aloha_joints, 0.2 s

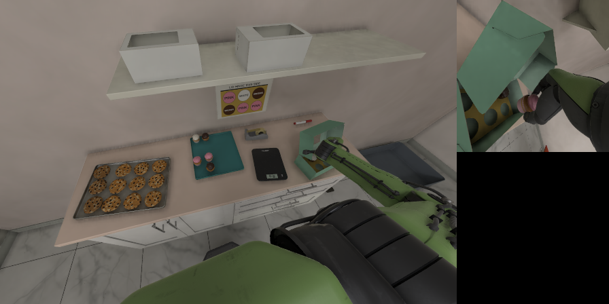R joints -18 62 91 -67 65, 362 -653 159, -18 -49 -86, 66 -70 26, 23, tips 15 20 124, 15 73 126, 6 43 70, -10 40 63. Torso joints 918. Base. Camera 119 -26 765, 56 -20 -80, -34 -94 0
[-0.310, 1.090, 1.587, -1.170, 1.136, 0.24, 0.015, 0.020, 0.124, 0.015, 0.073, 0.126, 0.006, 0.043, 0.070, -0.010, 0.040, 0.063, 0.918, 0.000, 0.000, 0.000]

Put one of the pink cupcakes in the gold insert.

[-0.232, 1.033, 1.444, -1.049, 1.008, 0.09, 0.015, 0.022, 0.124, 0.016, 0.070, 0.126, 0.006, 0.043, 0.070, -0.010, 0.040, 0.063, 0.919, 0.000, 0.000, 0.000]
